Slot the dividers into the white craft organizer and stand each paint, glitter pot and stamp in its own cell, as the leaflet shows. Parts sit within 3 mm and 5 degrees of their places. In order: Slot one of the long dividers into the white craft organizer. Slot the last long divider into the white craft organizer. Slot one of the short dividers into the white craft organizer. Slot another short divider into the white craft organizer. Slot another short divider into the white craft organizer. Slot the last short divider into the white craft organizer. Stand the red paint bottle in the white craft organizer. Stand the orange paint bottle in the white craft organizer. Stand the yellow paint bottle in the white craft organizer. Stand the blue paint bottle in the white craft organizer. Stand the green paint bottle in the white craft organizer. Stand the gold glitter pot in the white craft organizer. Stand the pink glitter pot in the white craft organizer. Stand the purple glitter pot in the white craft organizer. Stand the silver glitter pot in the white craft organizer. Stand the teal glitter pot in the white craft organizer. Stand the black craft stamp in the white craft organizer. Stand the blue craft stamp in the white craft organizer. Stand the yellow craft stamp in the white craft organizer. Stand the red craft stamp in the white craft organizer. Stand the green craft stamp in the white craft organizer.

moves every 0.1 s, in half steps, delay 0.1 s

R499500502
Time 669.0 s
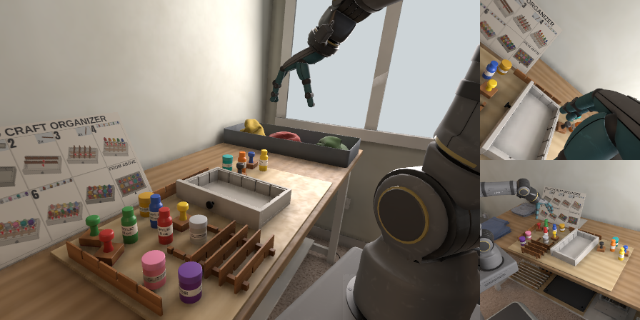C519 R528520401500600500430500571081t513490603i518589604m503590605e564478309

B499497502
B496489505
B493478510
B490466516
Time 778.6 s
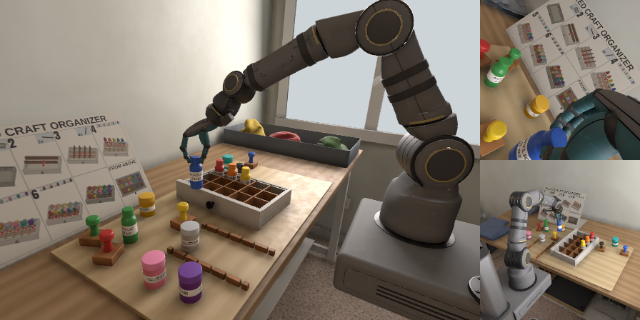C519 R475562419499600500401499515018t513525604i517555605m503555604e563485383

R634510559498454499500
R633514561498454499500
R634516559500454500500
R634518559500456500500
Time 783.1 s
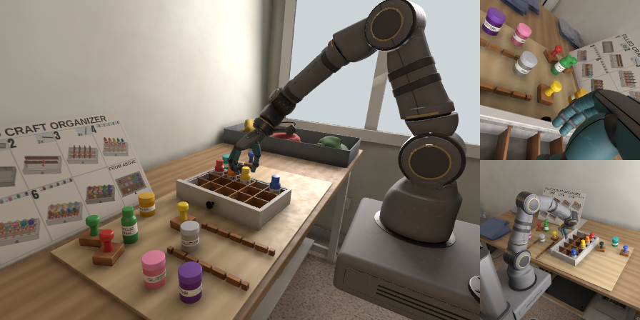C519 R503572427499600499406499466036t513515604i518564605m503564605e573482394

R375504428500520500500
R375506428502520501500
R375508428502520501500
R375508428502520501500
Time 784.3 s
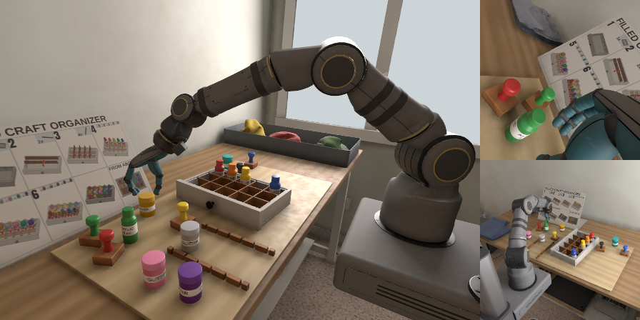C519 R443575393501600500400501498036t513515604i518564605m503564605e542502377

R456504476502508501500
R479502489
hold
hold
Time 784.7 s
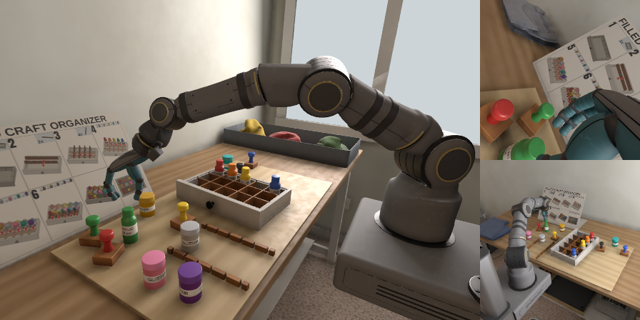C519 R436576389501600500400501502036t513515604i518564605m503564605e536511373

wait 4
R501498503
R503498504
hold
hold
hold
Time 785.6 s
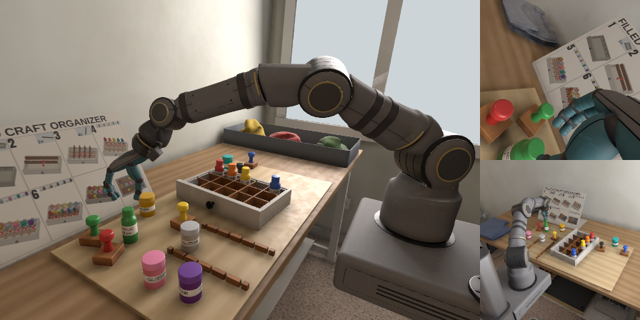C519 R436576389500600500400500503036t513515604i518564605m503564605e536511373

R501522503
R501546503
R502558505
R501554503
R501536503
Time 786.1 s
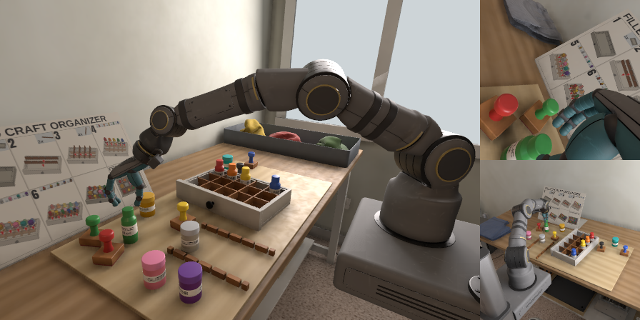C519 R436581389501600501400500503036t513515604i518564605m503564605e535513374

hold
hold
hold
R502500501
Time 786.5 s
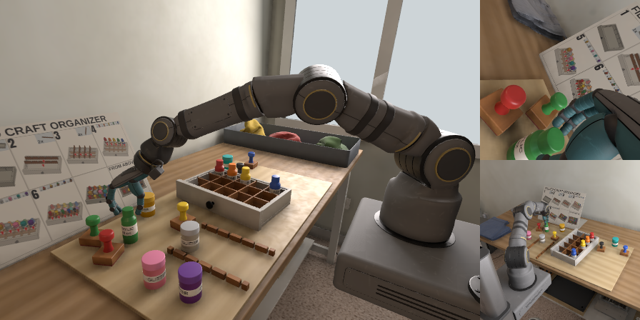C519 R436586390500600500400500503036t513515604i518564605m503564605e534514374

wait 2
Rt500505500i500495500m500494500
Rt500511500i500489500m500489500
Rt500503500i500499500m500499500
Rt501508499i500495499m500498499
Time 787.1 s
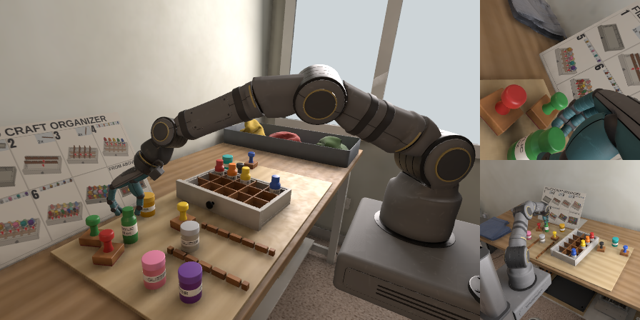C519 R436586389500600500400500503027t513520604i518559605m503558606e534514374

Rt501514496i500491497m500496498
Rt502519495i500488497m500493498
Rt501516495
Ri499487497m501496499
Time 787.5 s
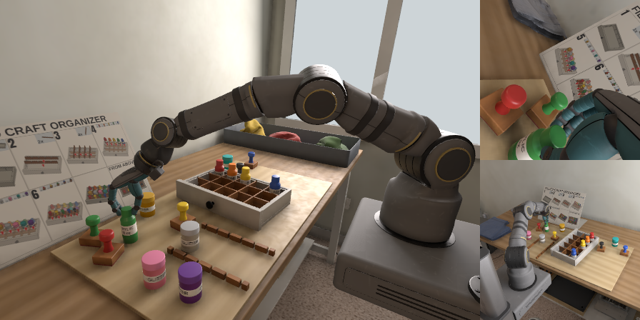C519 R436586389500600501400500503018t513525604i518557605m503555604e534514374

R501482503t502515495m501495498
R504452505
R517424514499498502500i499487496
R542408532499494502500
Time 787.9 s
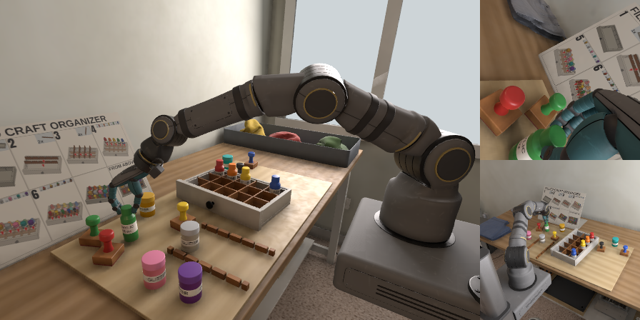C519 R436584390500600501400500503018t512525604i518557605m504554604e535513374

R569414553500490500500
R590430569500488500500e565414531
R603450579498486499500e570420535
R610466582498486499500e571430541
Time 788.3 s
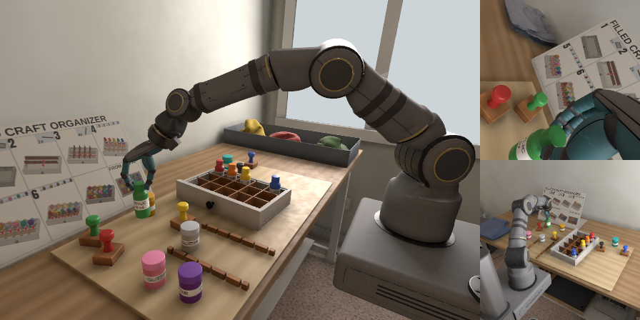C519 R444571396500600501400500499018t512525604i518556605m504554604e542501377

R614478584499486497500
R615486585501486498500
R614492587501486498500
R614498587500486500500
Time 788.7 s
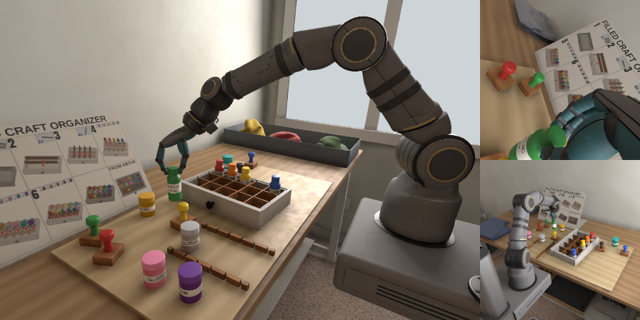C519 R462566409500600500400500491018t512525604i518556605m504554604e554491384

R616502588500486500500
R616504588501486498500
R614506587499486497500t503516495m500496499
R614506587499486497500
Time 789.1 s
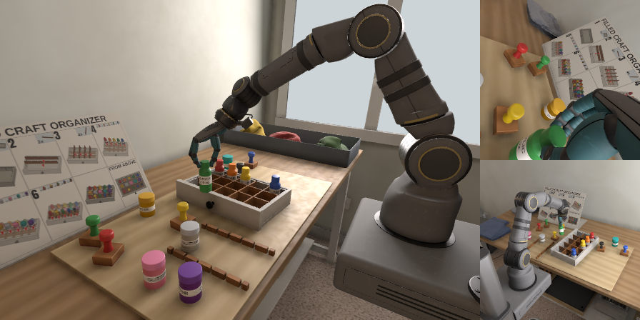C519 R480566423499600501401499484018t512525604i518556605m504554604e563485390

R614508587498486499500
R614508587500486500500
R613510586500486500500
R610512582500488500500
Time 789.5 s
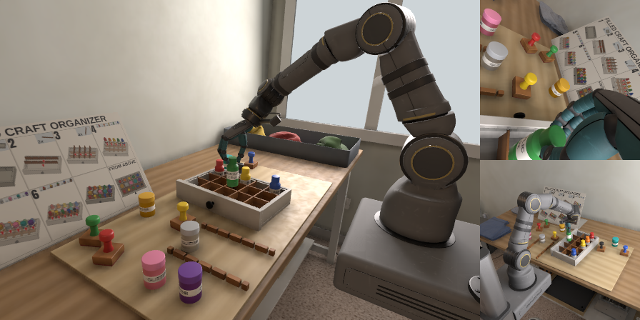C519 R498568437500600500403500476018t513525604i518556605m503554604e569484395

R597514573500490500500e506510531
R578516558501492498500
R551516539501494498500
R529510522
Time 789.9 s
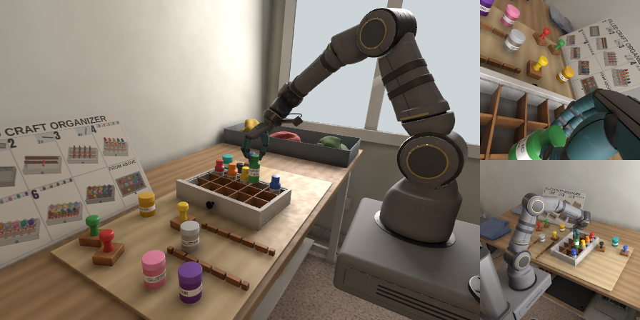C519 R514570449499600501405500470018t513525604i518556605m503554604e571485399

hold
hold
hold
hold
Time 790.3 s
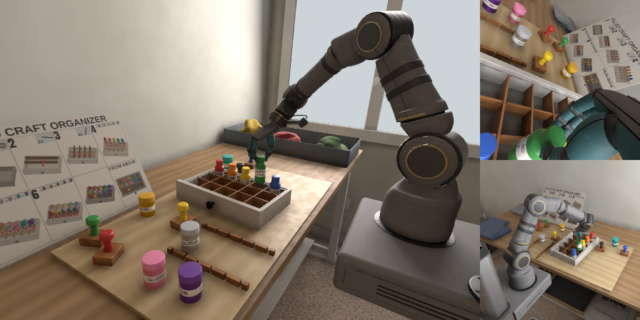C519 R518571452500600501405500469018t513525604i518556605m503554604e571486401

hold
hold
R498500499
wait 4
R502510501495500502500
R504522502491500504500
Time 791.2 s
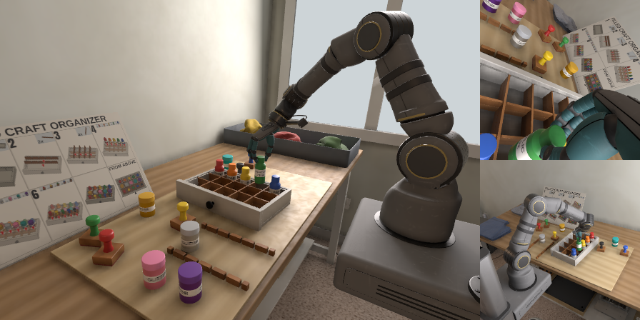C519 R518571451500600501405500469018t513525604i518556605m503554604e571486401

R504540502491500504500
R502554501
R500556500
R500550500
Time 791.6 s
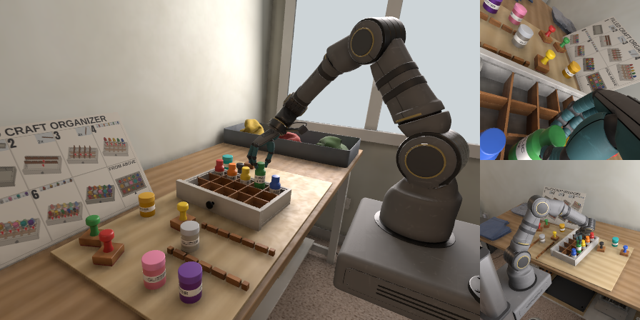C519 R518578451498600497405497469018t513525604i518556605m503554604e570488404

R502536501
R500522500
R500512500
hold
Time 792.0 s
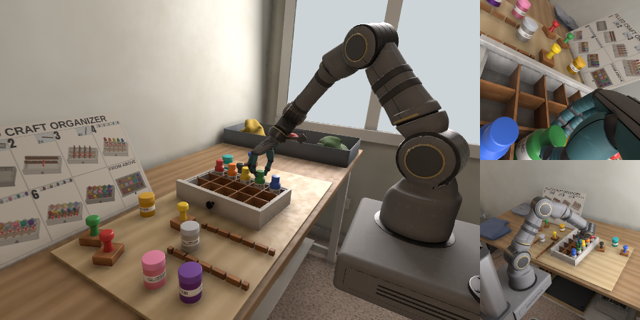C519 R518584451498600496405497469018t513525604i518556605m503554604e568491407

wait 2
Rt501508498i500493498m500498500
Rt499500500i500499500m500499500
Rt500499500i500501500m500501500
R500500500498502499500t500499500i500502500m500502500
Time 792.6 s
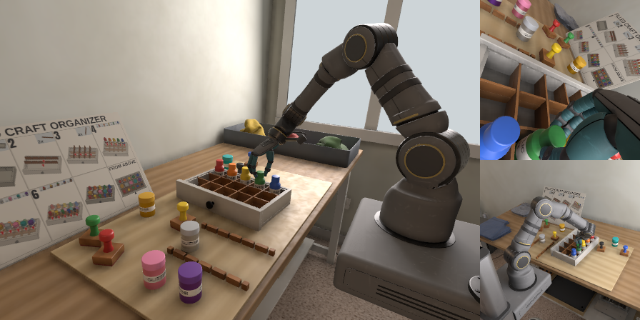C519 R518584451498600497405497469020t513524604i518557606m503554605e568491407

Rt500499500i500502500m500503500
R500494500t500498500i500503500m500503500
R494470499t500490500i500508500m500509500
R481444494t500485500i500512500m500514500
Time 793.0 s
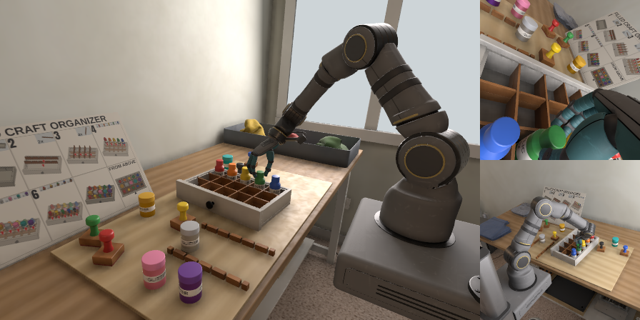C519 R518584451499600496405497469025t513522604i518560606m503558605e568491407

R447440480503510499500t500486500i500511500m500513500
R411450467503520499500
R381472456503528499500m500504500
R367488451500532500500
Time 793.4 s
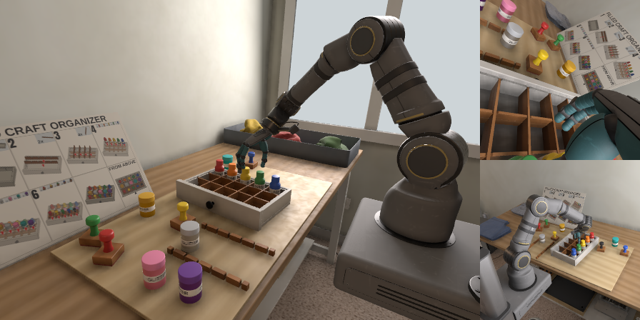C519 R509575448499600497403498475052t512507604i518572606m503571605e568488403

R364502449500534500500
R362508448502534501500
R363512446503534499500
R363516446503534499500
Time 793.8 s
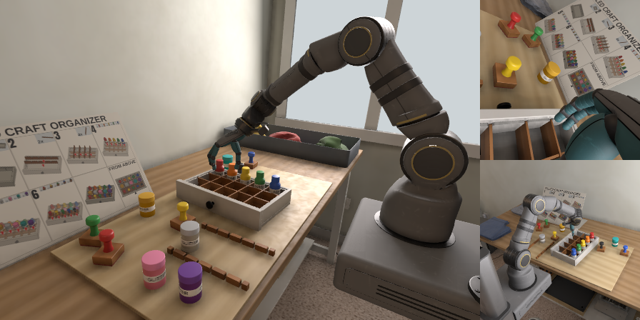C519 R488575440499600497400499493054t513506604i518573606m503573605e562489398

R362518448503534499500
R362520448502534501500
R361520450502534501500
R362520448502534501500
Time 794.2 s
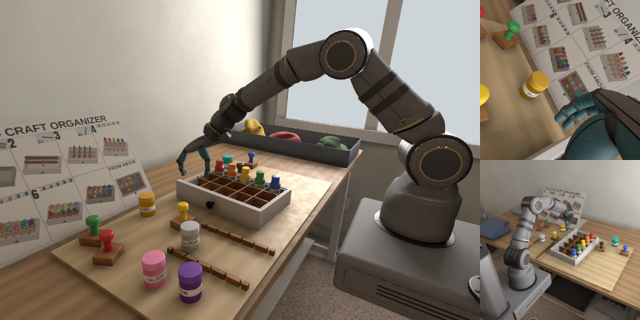C519 R466578432500600498401500512054t513506604i518573606m503573605e551496392

R364518449503534499500
R369518452503532499500
R390516459504526500500
R416514466504520502500
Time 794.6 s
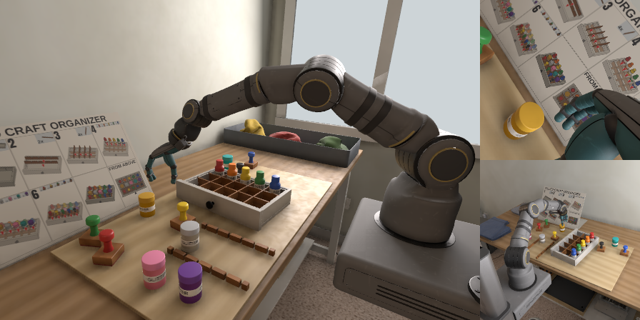C519 R445581425501600499405501530054t513506604i518573606m503573605e537510384

R449510477502512501500
hold
hold
hold
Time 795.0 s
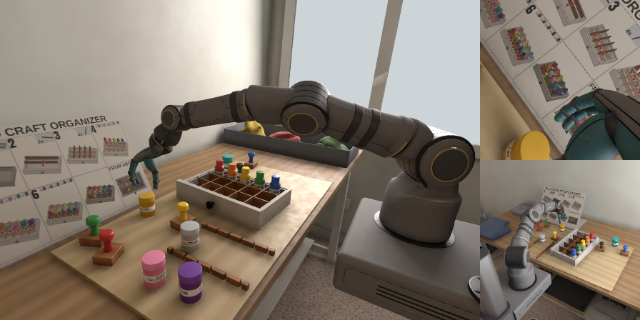C519 R436582421501600500407501536054t513506604i518573606m503573605e532522383

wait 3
R502498501
R504498502
hold
hold
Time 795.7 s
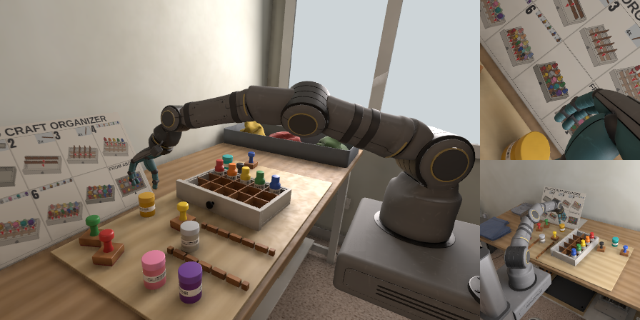C519 R436582421501600500407501536054t513506604i518573606m503573605e532523383

hold
R501522503
R501544503
R501558503
R503554504
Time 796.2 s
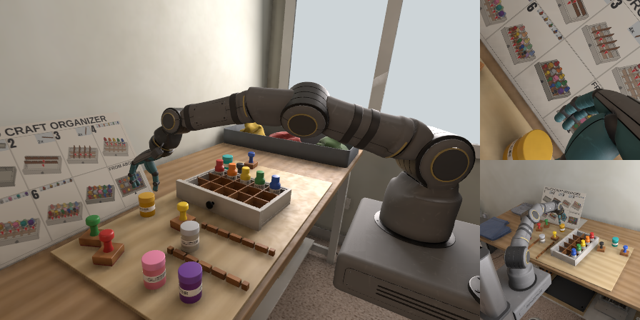C519 R436585421501600500407501536054t513506604i518573606m503573605e532523383

R503536504
hold
hold
hold
